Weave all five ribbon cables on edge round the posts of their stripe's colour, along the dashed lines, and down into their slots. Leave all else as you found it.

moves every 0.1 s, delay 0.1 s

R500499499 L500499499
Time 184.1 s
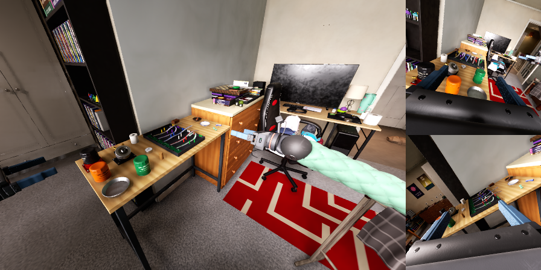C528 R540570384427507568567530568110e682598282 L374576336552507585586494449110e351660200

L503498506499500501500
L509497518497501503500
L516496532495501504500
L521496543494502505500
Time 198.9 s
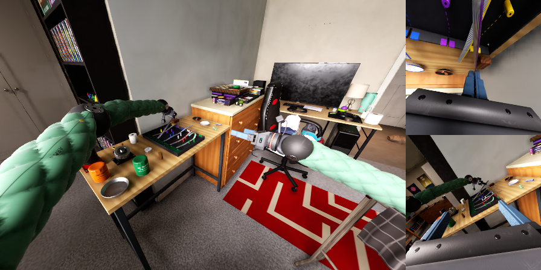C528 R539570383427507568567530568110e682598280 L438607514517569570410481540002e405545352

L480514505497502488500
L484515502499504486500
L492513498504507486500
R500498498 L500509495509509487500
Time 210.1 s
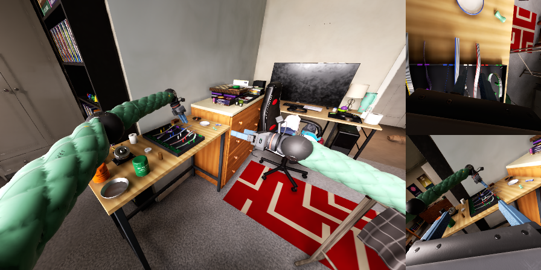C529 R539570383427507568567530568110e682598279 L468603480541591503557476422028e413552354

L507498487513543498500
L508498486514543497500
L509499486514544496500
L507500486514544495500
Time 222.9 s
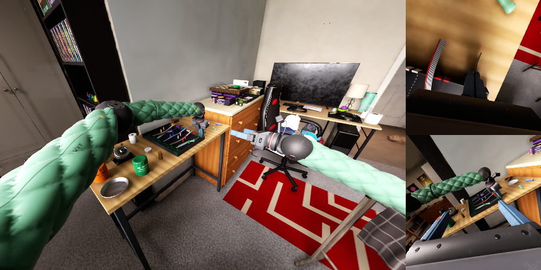C528 R539570383427507568567530568110e681598280 L498624470510598516585500448002e423543355

R499498498 L501499501
L501498499499500500519
hold
hold
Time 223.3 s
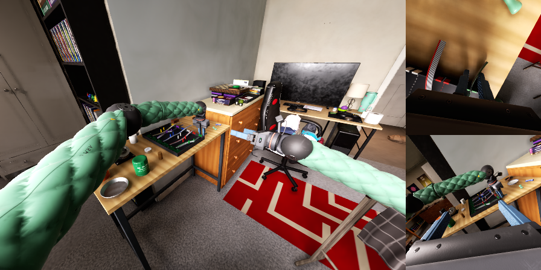C529 R539570383427507568567530568110e681598280 L498624471507599511586500449021e430545356

hold
hold
hold
hold
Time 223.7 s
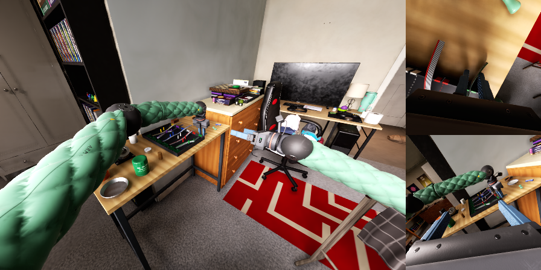C529 R539570383427507568567530568110e681598280 L498624471507599511586500449021e430545356

hold
hold
L498499498
hold
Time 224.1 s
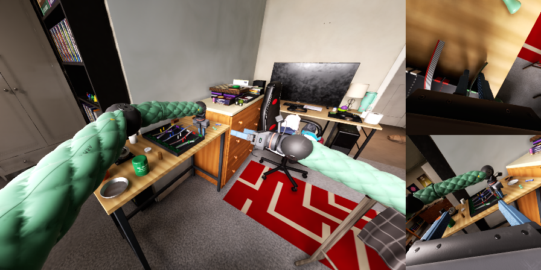C529 R539570383427507568567530568110e681598280 L498624471507599511586500449021e430545356

hold
hold
L499490498
L498482497
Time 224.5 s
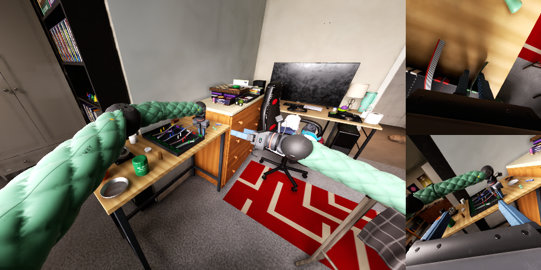C529 R539570383427507568567530568110e681598280 L498624470507599511586500449021e430545356

L497474496
L496472496501500501500
L492477500504503507500
L488483505508507514500
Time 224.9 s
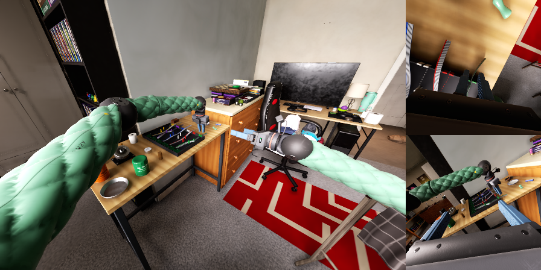C529 R539570382427507568567530568110e681598280 L497615470506599512586501449021e428540355

L484488510512510521500
L480492512514511526500
L479497513514512528500
L480501512512511528500e528506502
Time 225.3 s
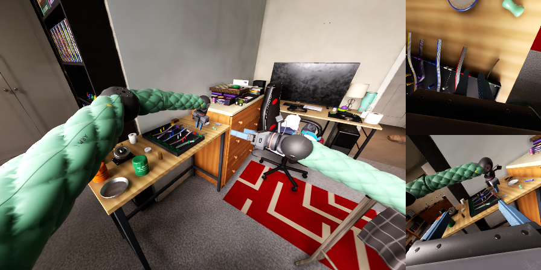C529 R539570383427507568567530568110e681598280 L490611474479593530572536441021e432532354

L484504510509508522500e523516504
L489506506506505516500e518522505
L493504502503503509500e511521504
Le508519504
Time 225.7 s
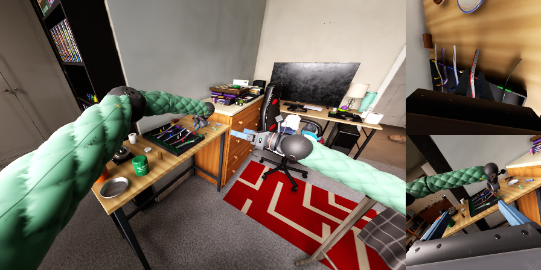C529 R539570383427507568567530568110e681598280 L484613478458580543552560439021e437531354

hold
hold
L499498499
hold
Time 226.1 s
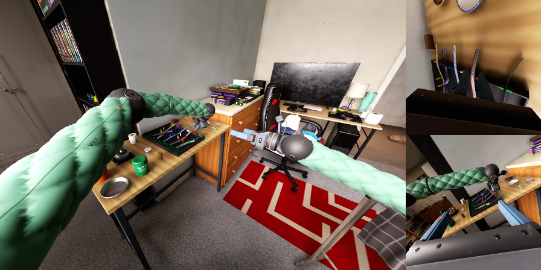C529 R539570383427507568567530568110e681598280 L484614479457579543551561439021e437533354

hold
hold
L496508507504500499500
L492517514507500498500
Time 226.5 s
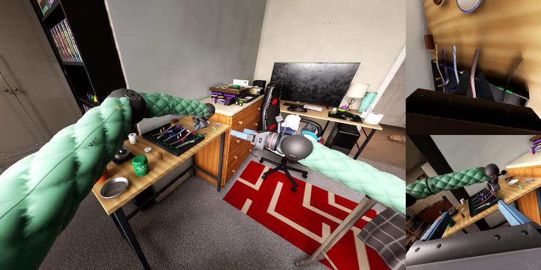C529 R539570383427507568567530568110e681598280 L484614479457579544551561439021e437533354

L491520513505500498500
L492514509
L496505503
hold
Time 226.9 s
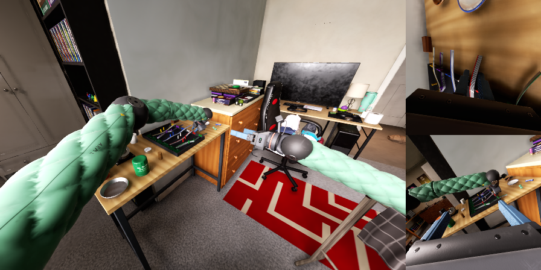C529 R539570383427507568567530568110e681598280 L481621484458577548552563443021e437539355

L499497498
L498498499500500500497
hold
hold
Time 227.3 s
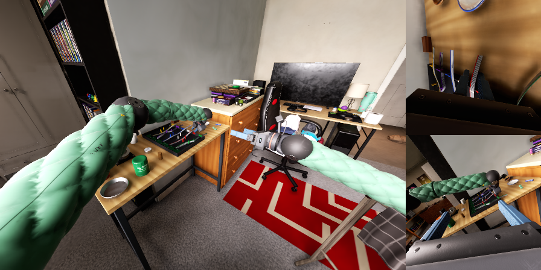C528 R539570383427507568567530568110e681598280 L481621485458577548552564443021e437540356

hold
L499498498501500500482
hold
L499498499
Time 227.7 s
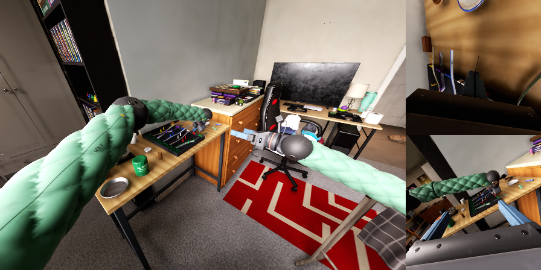C529 R539570383427507568567530568110e681598280 L481621484458577548552564443002e437540355

hold
hold
hold
hold
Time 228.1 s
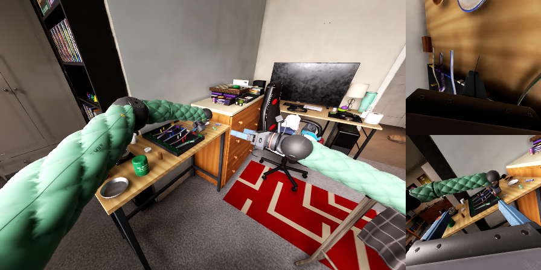C529 R539570383427507568567530568110e681598280 L481621485458577548552564443002e437540355

hold
hold
L500498498
hold
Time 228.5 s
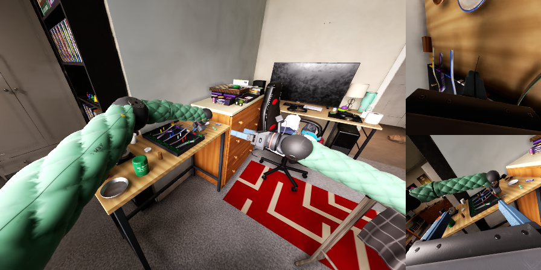C529 R539570383427507568567530568110e681598280 L481621485458577549552564443002e437540356

hold
L499498499
hold
L500497499500500497509
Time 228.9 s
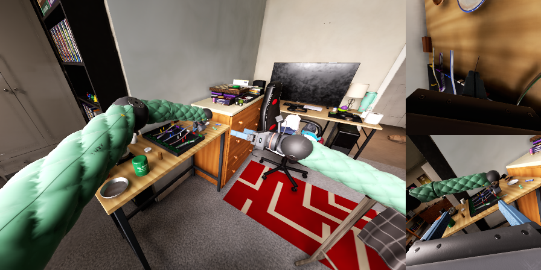C529 R539570383427507568567530568110e681598280 L481621485458577549552564443002e437540356

L500494498499500492500
L500491498499500487500
L501490499499500483509
L503490499499500481500
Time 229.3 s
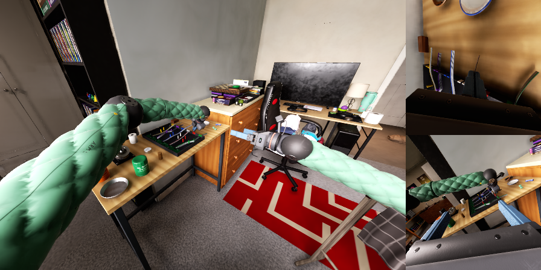C529 R539570383427507568567530568110e681598280 L482619484468582548560556443002e433539355

L502489499499500480500
L502489498499501480500
L503489499499501480500
L503489499500500480500
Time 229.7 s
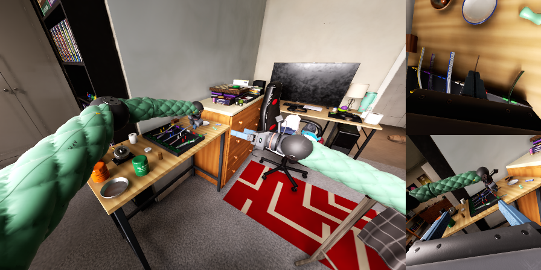C529 R539570383427507568567530568110e681598280 L483616484492588546572537442002e421539354

L503490499500500483500
L502492500500501488500
hold
hold
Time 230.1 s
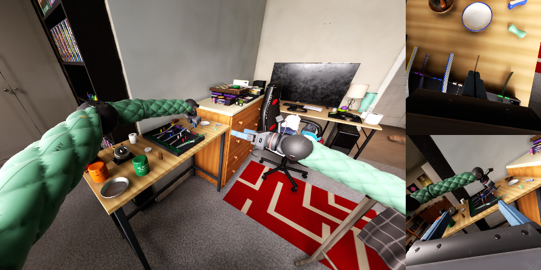C528 R539570383427507568567530568110e682598280 L485613485510589545578521441002e412542353

hold
hold
L506495493498501495500
L512492485496503490500
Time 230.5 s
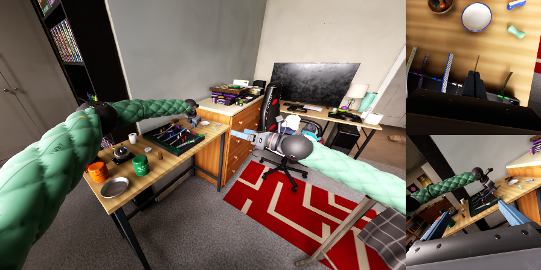C528 R539570383427507568567530568110e681598280 L485613485511589545578521441002e411543353

L519490475494505486500
L525490467493505484500
L528491460494504486500
L528494457496502490500
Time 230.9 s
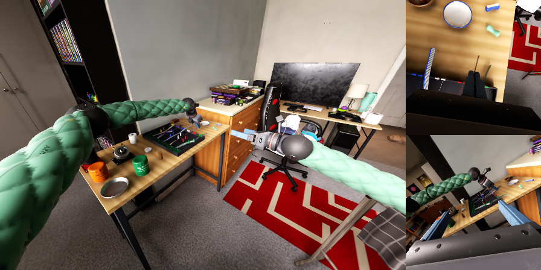C529 R539570383427507568567530568110e682598280 L493610474530588536577500436002e403545351

L523501462501498495500
L516507472506494498500
L509510485511494496500
L505509495515497492509e488504496
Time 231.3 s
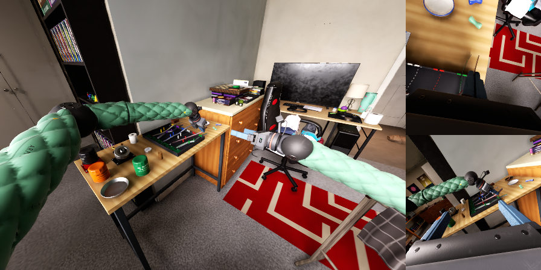C528 R539570383427507568567530568110e682598280 L501611461534585541580497439002e395543349

L502509499517500489500e485512496
L500507502517500490500e487516497
L494505508512498497500e499511501
L488502517506496506500
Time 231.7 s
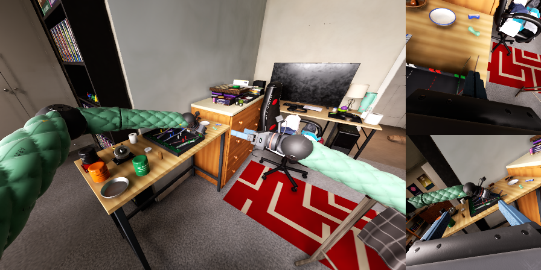C528 R539570383427507568567530568110e682598280 L501616461543569559580501441002e388544346

L482501524503493513500
L478500526502491517500
L478498523502489517500
L479497519503487517500
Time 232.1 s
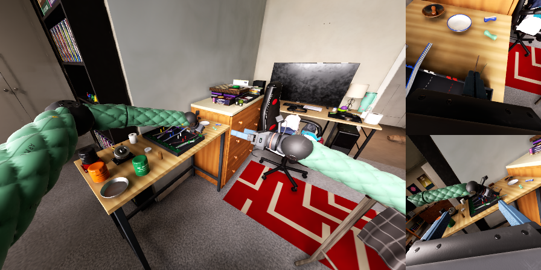C528 R539570383427507568567530568110e681598280 L494616471524572565584518449002e393541348

L481495516504486516500
L483494513504485515500
L481493510504484513500
L477490507504482511500e533495507
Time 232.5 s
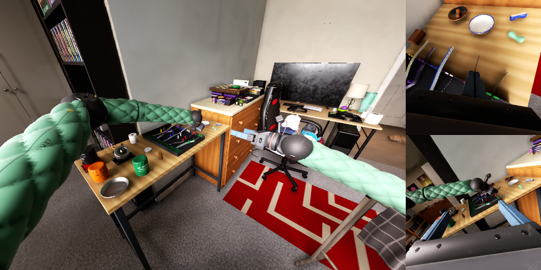C528 R539570383427507568567530568110e681598280 L487615478496571570586538467002e405536351

L469483503505481509500
L461476498506481507500
L454473495506482503500
L451476494506482500500
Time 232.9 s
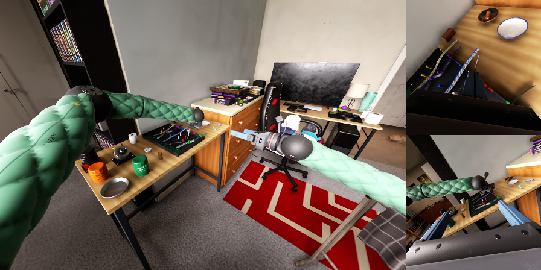C529 R539570383427507568567530568110e681598280 L474609479470564571587549492002e410530351

L451486492505482496500e489498497
R499499499 L456498492503482493500e490506499
L475510503499486493500
L493519514495490493500
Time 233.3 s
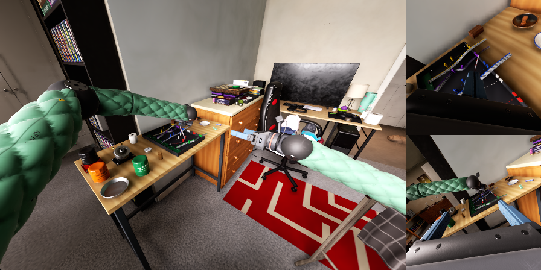C528 R539570383427507568567530568110e681598280 L456605477458562566589543517002e403526348

L506519514491499491500
R500499499 L507514508489506489500
L503507503491512488500
R498497497 L504505500492515488500
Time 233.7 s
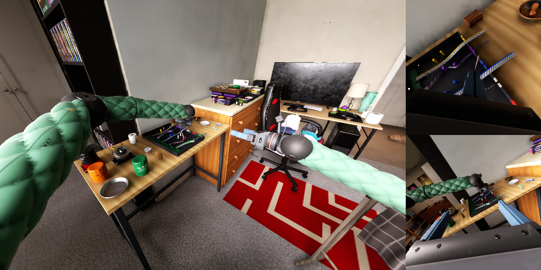C529 R539570383427507568567530568110e681598280 L457613482466575556594533511002e405535350

L506503501495517489500
L511504502498518490500
L513505502500518492500
L515503501501519492500
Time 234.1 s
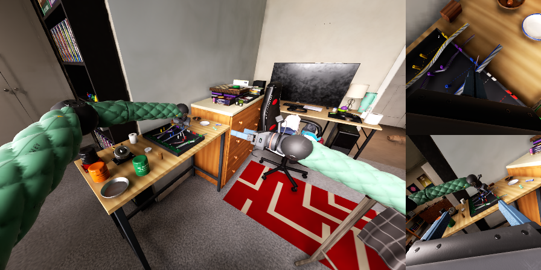C528 R539570383427507568567530568110e682598280 L461615483492582556597519487002e397541349

R500498498 L516502501502519493500
L518501501502520493500
L520501499501520494500
L521500498500520494500
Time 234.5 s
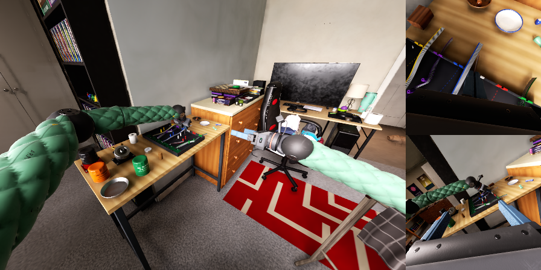C528 R539570383427507568567530568110e682597280 L469617484515581557591510460002e391548348

L523499494499520495500
L525499489499520495500
L527499485498519495500
L527498483498518496500
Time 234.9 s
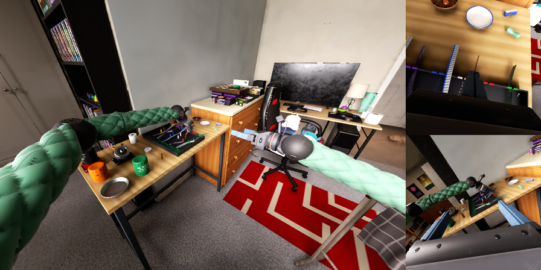C529 R539570383427507568567530568110e682597280 L478617481536580548577504437002e390556348

L523498486499513497500
L515498490499506499500
L507499494
L502498497500500500500
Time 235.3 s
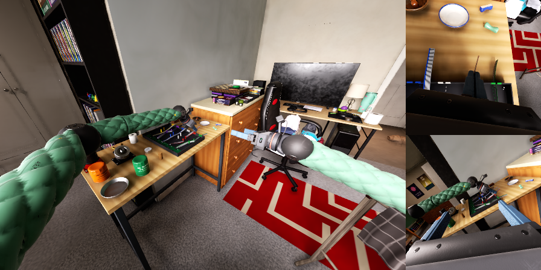C529 R539570383427507568567530568110e682597280 L487617477545580540567500426002e392561349

hold
R498499498
hold
hold
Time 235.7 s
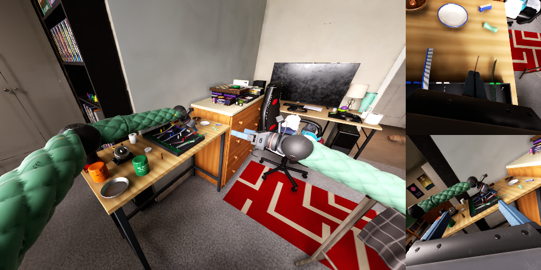C528 R539570383427507568567530568110e682598280 L487617477545580540567500426002e392561349

R500498499 L499501500500500500490
L499503500499500501500
L500506501497500502500
L501507502496499504500
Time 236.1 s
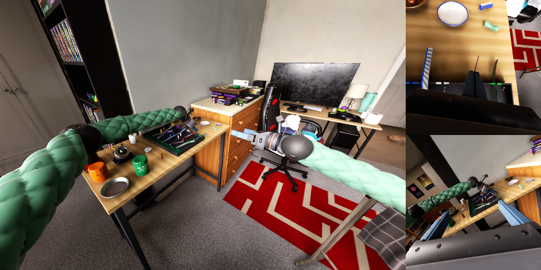C528 R539570383427507568567530568110e682598280 L487619477544581539567500426002e393561349

L502510503493498508500
L502509503491497511500
L503506502493498508500
hold
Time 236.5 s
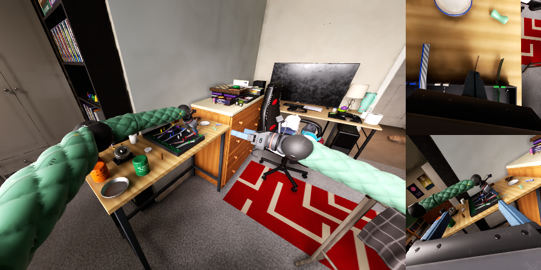C528 R539570383427507568567530568110e682598280 L487622478535588532569500427002e402560352

R498499499
L501500501
hold
hold
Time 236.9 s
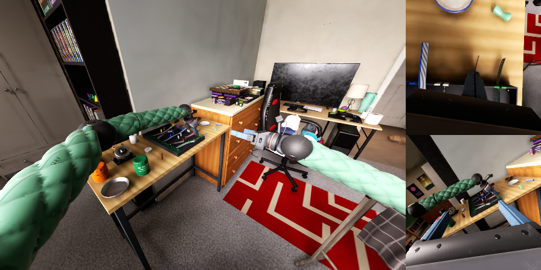C528 R539570383427507568567530568110e682598280 L487623478532590530569500428002e405559353

L503500501498499503509
L503502502495499506500
R500499499 L505502503494499506500
L504502503495499505509
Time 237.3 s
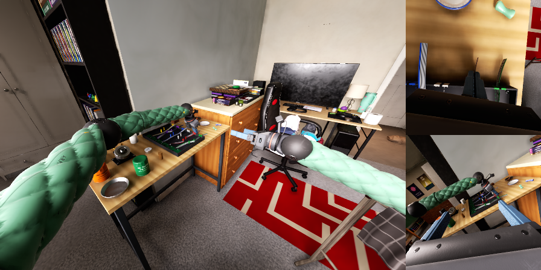C528 R539570383427507568567530568110e682598280 L488623479526593525570500428002e409558354

hold
L500498499500500501519
hold
R499498498
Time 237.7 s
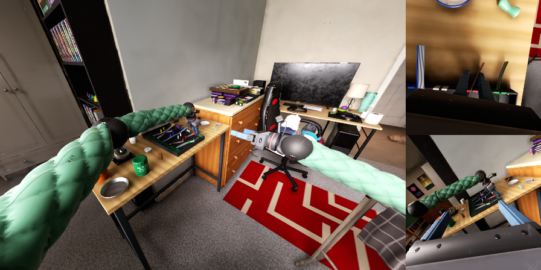C529 R539570383427507568567530568110e681598280 L488624479523595522571500429021e415558355

hold
hold
hold
hold
